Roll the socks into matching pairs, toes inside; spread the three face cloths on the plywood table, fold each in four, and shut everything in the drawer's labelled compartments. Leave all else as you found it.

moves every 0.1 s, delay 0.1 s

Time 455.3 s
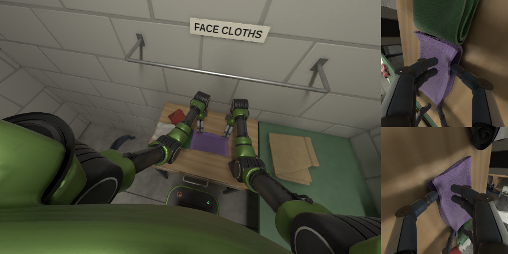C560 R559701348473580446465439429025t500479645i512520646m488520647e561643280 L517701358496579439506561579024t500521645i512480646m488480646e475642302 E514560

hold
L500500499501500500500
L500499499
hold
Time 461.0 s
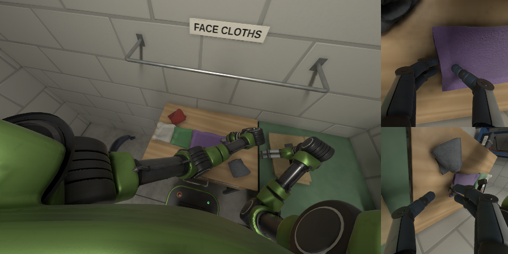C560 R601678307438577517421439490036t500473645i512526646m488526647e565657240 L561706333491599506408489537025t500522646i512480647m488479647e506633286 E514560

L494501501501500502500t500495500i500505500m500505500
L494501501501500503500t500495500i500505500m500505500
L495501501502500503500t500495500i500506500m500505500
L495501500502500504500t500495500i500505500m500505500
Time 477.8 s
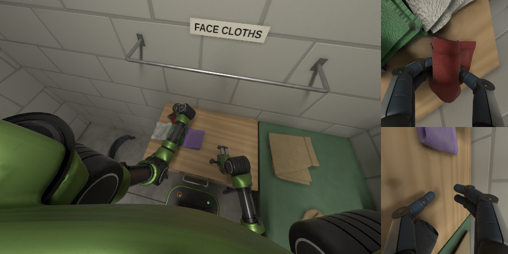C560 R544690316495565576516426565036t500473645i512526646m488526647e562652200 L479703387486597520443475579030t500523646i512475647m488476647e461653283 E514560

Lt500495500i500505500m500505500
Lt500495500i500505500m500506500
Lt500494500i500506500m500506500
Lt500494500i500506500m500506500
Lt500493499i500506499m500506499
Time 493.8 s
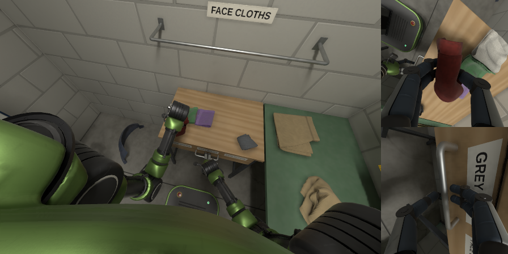C560 R526735319508567574517426565022t500480645i512519647m488518646e561656217 L482671352499600503479497598010t500517645i512489647m488490648e452656264 E514560

Rt500504500i500495500m500495500
Rt500504500i500495500
Rt500504500i500494500m500495500
Rt500504500i500494500m500495500
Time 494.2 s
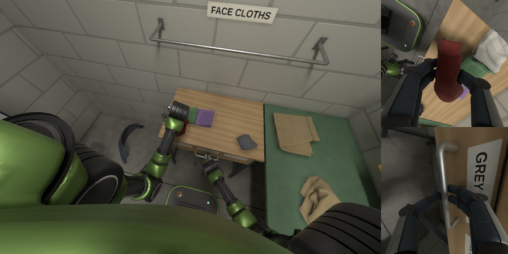C560 R526735319508567574517426565011t500485645i512512647m488513646e561656217 L482671352499600503479497598010t500517645i512489647m488490648e452656264 E514560

Rt500504500i500494500m500495500
Rt500504500i500494499m500495500
Rt500504500i500499499m500495500
Rt500504500
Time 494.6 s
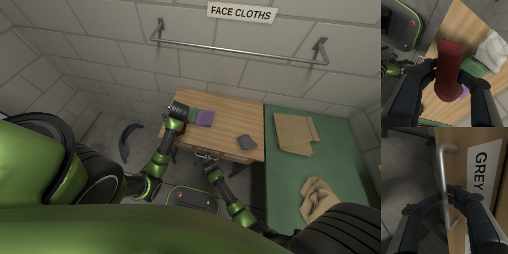C560 R526735319508567574517426565001t500489645i512508647m488508647e561656217 L482671352499600503479497598010t500517645i512489647m488490648e452656264 E514560

Rt500504500
Rt500504498i500494498m500496498
Rt500513493i500486494m500488494
Rt500521487i500479490m500481490
Rt500523486i500478489m500480489
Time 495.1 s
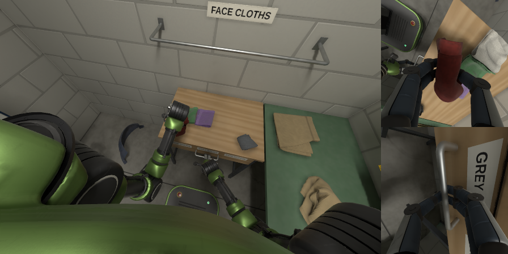C561 R526735320508567574517426565000t500493644i512506646m488504646e560656217 L482671352499600503479497598010t500517645i512489647m488490648e452656264 E514560

hold
Ri500482490
hold
Rm500484491
hold
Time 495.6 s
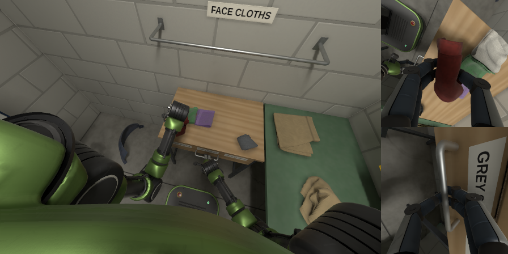C560 R528733324509567574517426565000t500496643i512503645m488501645e562653222 L484668356499600503479497598010t500517645i512489647m488490648e454653269 E514560

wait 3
R499497495
R498497493
R498497491
R497497488
R497498486
R496498484
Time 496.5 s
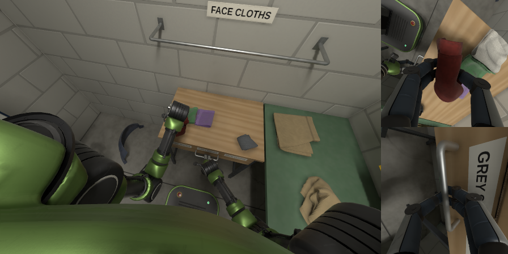C560 R528733324509567574517426565000t500496643i512503646m488502645e563653221 L484669356499600503479497598010t500517645i512489647m488490648e454653268 E514560

R496498483
R496497481499499500500
R496497480498499500500
R495497479
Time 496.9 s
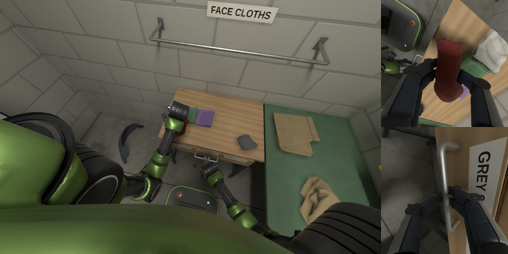C560 R527733321508567574517426565000t500497643i512504646m488502645e564653220 L484668356499600503479497598010t500517645i512489647m488490648e454653268 E514560

R495498478498500500500
R494498476498500500500
R494498475497500501500
R493498473
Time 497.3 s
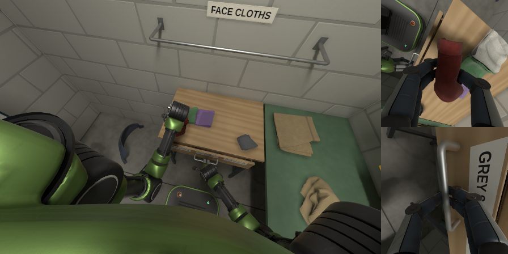C560 R526733316508569572517428567000t500497643i512504646m488502645e566652218 L484668356499600503479497598010t500517645i512489647m488490648e454653268 E514560

R493497473
R493497471498499500500i500481490m500482490
R493497470498499500500
R492497468497500500500
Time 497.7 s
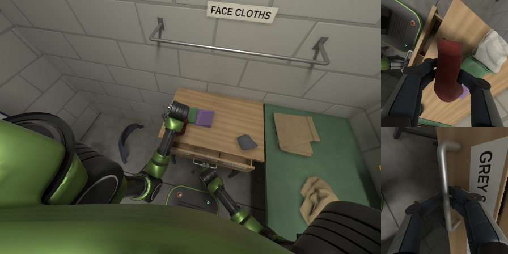C560 R524733310508570571518429568000t500497643i512504646m488502645e569651215 L484669356499600503479497598010t500517645i512489647m488490648e454653268 E514560

R492497467
R492497466498500501500
R492497465498499501500
R491497463498499501500
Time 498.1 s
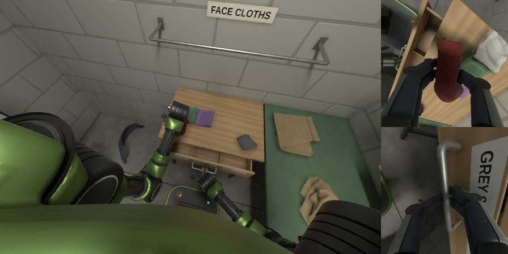C560 R522733301508572569518431570000t500497642i512504646m488502645e573650213 L484668356499600503479497598010t500517645i512489647m488490648e454653268 E514560

R491497462497500500500
R491498463
R491497465498500501500
R493497470
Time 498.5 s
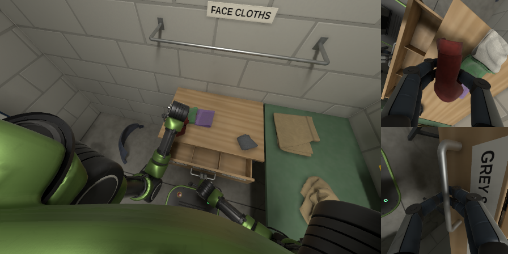C560 R520733291507574567519433572000t500498642i512504646m488502645e579649213 L484668356499600503479497598010t500517645i512489647m488490648e454653269 E514560

R494497475499499501500
R496497482
hold
hold
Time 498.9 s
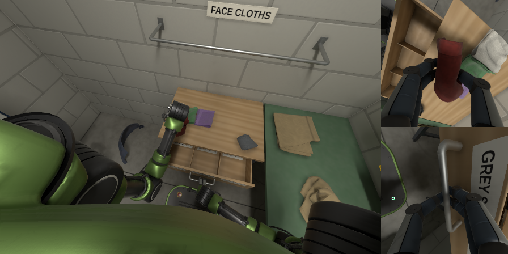C560 R518733284506575566519434573000t500498642i512504646m488502645e584648215 L484668356499600503479497598010t500517645i512489647m488490648e454653269 E514560

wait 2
R498497493
R498497491499500500500
R497497489
R497497488
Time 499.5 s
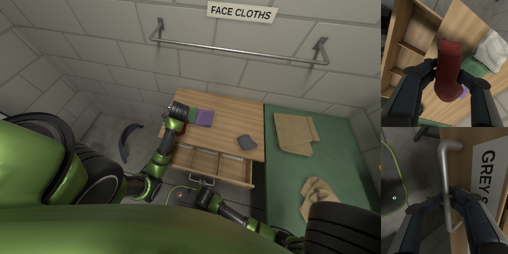C560 R518733283506575566519434573000t500498642i512504646m488502645e584648215 L484669356499600503479497598010t500517645i512489647m488490648e454653269 E514560

R497497487499500500500
R497497487
R497497487
R497497487499500500500
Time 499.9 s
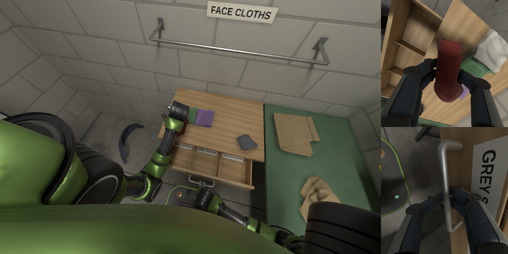C560 R517733281506576565519436574000t500498642i512504646m488502645e585648216 L484669356499600503479497598010t500517645i512489647m488490648e454653269 E514560

R497497487
R497497487
R497497487499499500500
R497497488
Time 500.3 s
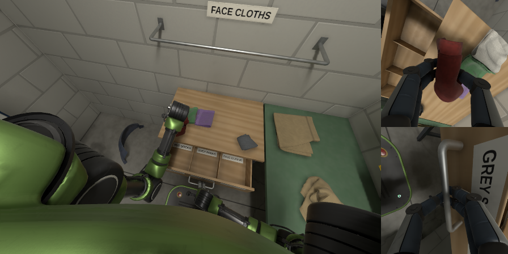C560 R517733279507577564519436575000t500498642i512504646m488502645e586648217 L484669356499600503479497598010t500517645i512489647m488490648e454653269 E514560

R497497488499500501500
R497497487
R497497487499500501500
R497497487
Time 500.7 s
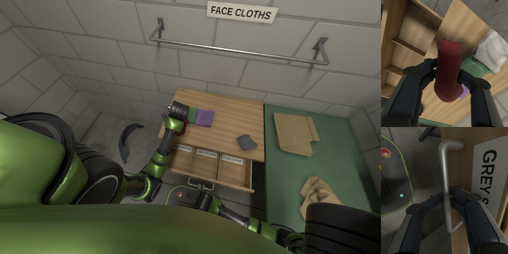C560 R516733276506577563520437575000t500498642i512504646m488502645e587647217 L484669356499600503479497598010t500517645i512489647m488490648e454653269 E514560

R497497487
R497497487499500500500
R497497487
R497497487499500500500
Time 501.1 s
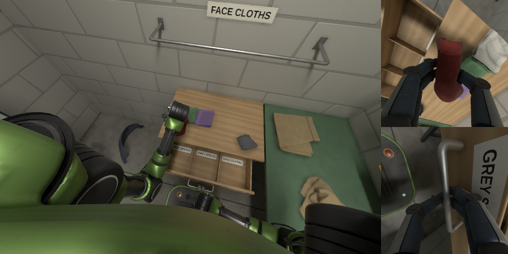C560 R516734274506578562520438576000t500498642i512504646m488502645e588647218 L484668356499600503479497598010t500517645i512489647m488490648e454653269 E514560

R497497488
R497497488499499500500
R497497488
R497497487499500500500
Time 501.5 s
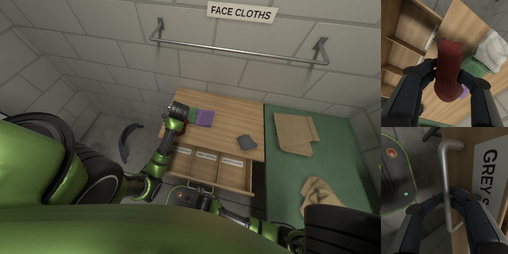C560 R515734272506579562520439576000t500498642i512504646m488502645e589647219 L484668356499600503479497598010t500517645i512489647m488490648e454653269 E514560

R496496487
R496496487499500500500
R496497487
R497497488499500501500
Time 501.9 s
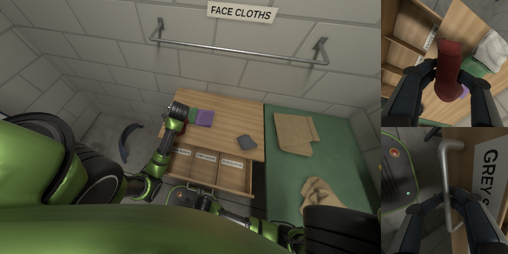C560 R514734269506579561520440577000t500498642i512504646m488502645e590647221 L484669356499600503479497598010t500517645i512489647m488490648e454653269 E514560

R497497487
R497496487
R496496487499499500500
R496496488
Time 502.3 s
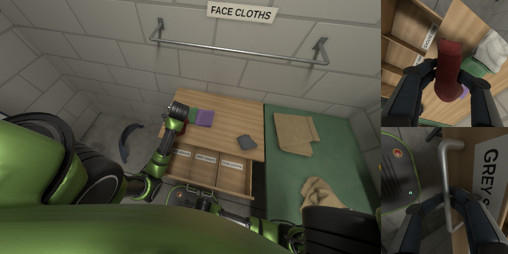C560 R514734267505580560520441578000t500499642i512504646m488502645e590647222 L484668356499600503479497598010t500517645i512489647m488490648e454653269 E514560

R496496488499500500500
R496496488499500501500
R496496488
R496496487
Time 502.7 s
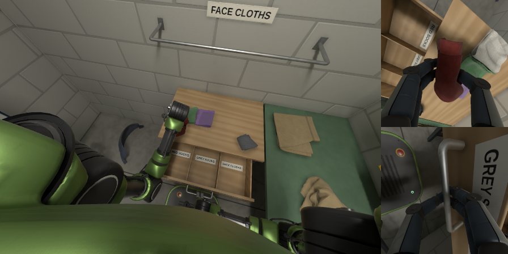C560 R513734265505581559520441579000t500499642i512504646m488502645e591647223 L484668356499600503479497598010t500517645i512489647m488490648e454653269 E514560

R496496487499500500500
R496497488
R496497488
R496496488499500501500
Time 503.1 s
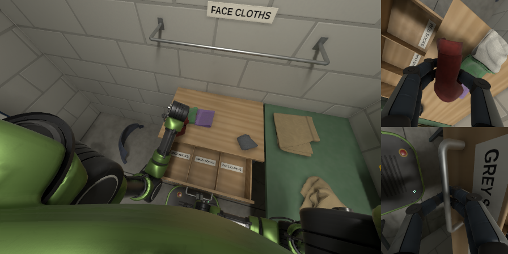C560 R513734262505581558520443579000t500499642i512504646m488502645e591647225 L484668356499600503479497598010t500517645i512489647m488490648e454653269 E514560

R496496487
R496496487
R496496487
R496496488499500500500
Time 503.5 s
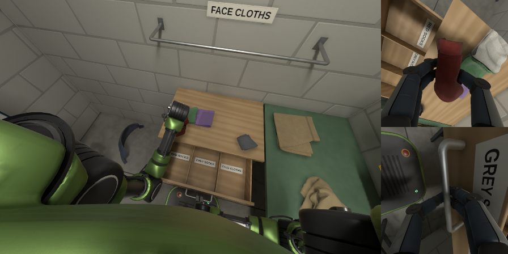C560 R512734260505582557521443580000t500499642i512504646m488502645e592647226 L484669356499600503479497598010t500517645i512489647m488490648e454653269 E514560

R496496489
R497496491
hold
hold
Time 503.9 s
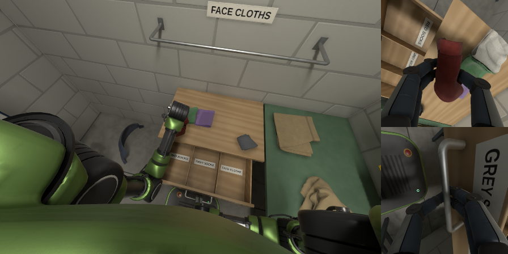C560 R512734258505583556521444580000t500499642i512504646m488502645e592647227 L484668356499600503479497598010t500517645i512489647m488490648e454653269 E514560

hold
R500500499
hold
hold
Rt500517489
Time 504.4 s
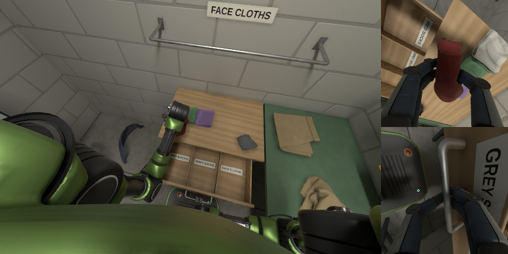C560 R512734258505583556521444581000t500499642i512503646m488502645e592647227 L484668356499600503479497598010t500517645i512489647m488490648e454653269 E514560

R500500499
hold
hold
Rt500516489
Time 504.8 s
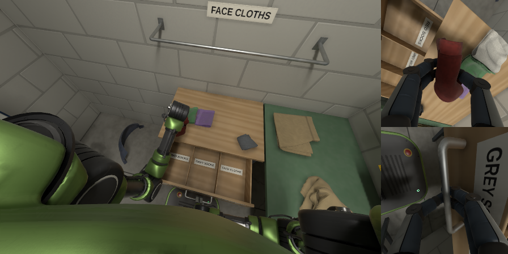C561 R510737254504583556520444581000t500499641i512502645m488501645e589650222 L482672352499600503479497598010t500517645i512489647m488490648e452656264 E514560

Ri500483490m500484491
R500500499
Rt500515489i500484490m500485491
Ri500484491
Rt500514490
Rt500511492i500489493m500490494
R498497497t500499499i500499499m500501499 L499500498
R497494494t500488503i500509502m500511503 L498501496
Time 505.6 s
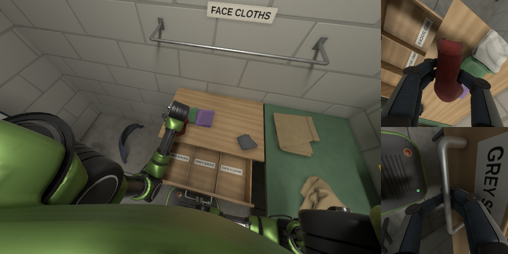C560 R510738254504583556520444580000t500499640i512501645m488500644e589650222 L482671352499600503479497598010t500517645i512489647m488490648e452656264 E514560

R497493493t500479504i500518503m500519503 L497502494499501500500
R497494494t500480504i500519502m500519503 L496504492
Rt500487502i500516500m500514501 L495505490499502500500
Rt500495501i500507500m500506500 L495505490499502500500
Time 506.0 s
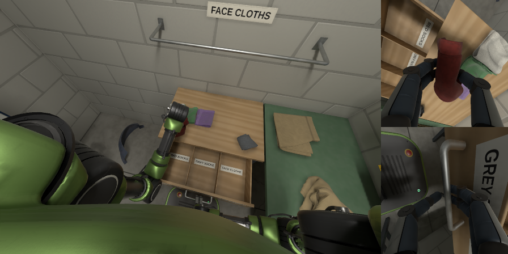C560 R509736252504583556521444580010t500486643i512513647m488513647e590650224 L481672351499600503479497598010t500517645i512489647m488490648e451656263 E514560

Rt500499501i500501500m500501500 L495505490498502499500
Rt500501501i500497500 L496505490
Rm500499500 L496506490
R500499499m500499500 L496506490499501500500
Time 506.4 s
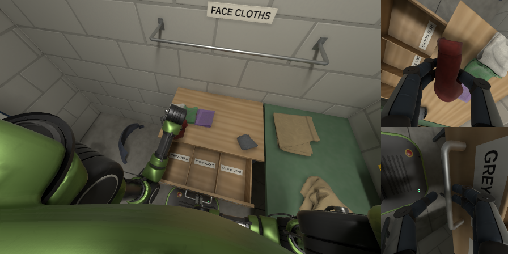C560 R509736252504583556520444580027t500478645i512522647m488521647e590650224 L480674347500600501481499598010t500517645i512489647m488490648e450657260 E514560

R499498496 L495506490498502500500
R499495493i500499499m500499499 L495506490
R499492490t500501500m500498499 L496506491498502500500
R499488487i500498499 L496507491
